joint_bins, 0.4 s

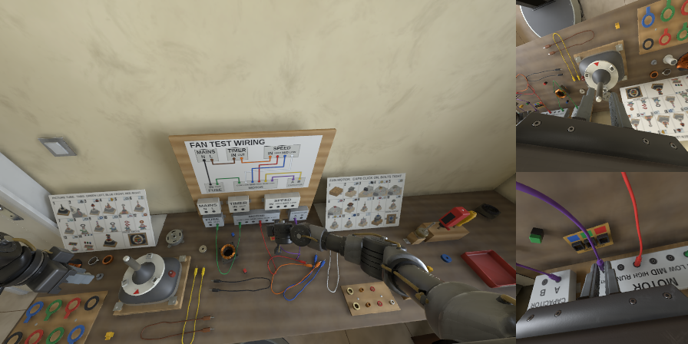R joints 39 21 -77 77 -13 -56 88, 588 -129 77, 59 1 -80, -2 100 -1, 10. L joints 110 89 -114 138 -76 -7 110, 326 449 352, 17 -10 -98, 47 88 0, 28. Torso joints 922. Base. Camera 134 -6 865, 74 -6 -67, -7 -100 0

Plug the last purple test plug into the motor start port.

129 126 128 121 129 132 126 0 128 128 128 128 128 128 128 64 128 128 128 128
